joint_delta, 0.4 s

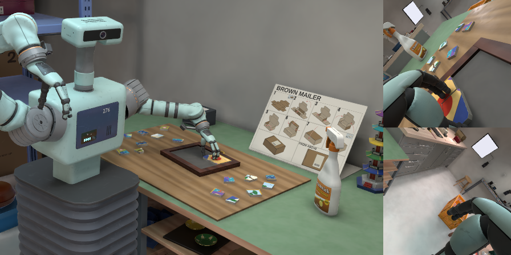R joints 33 134 0 97 155 -90 42, 362 -392 505, 0 0 -100, 100 0 0, 81, tips 13 -10 103, 18 89 104, 3 90 105. L joints -49 43 48 99 126 -71 -44, 143 596 41, 13 -4 -99, -97 22 -13, 55, tips 13 -5 105, 18 -73 106, 4 -74 105. Torso joints 285. Base. Camera 1323 -1141 874, -56 76 -32, 79 61 5

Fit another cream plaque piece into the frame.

L503503496504493506507501t500501500i500499500m500499500 B500500500
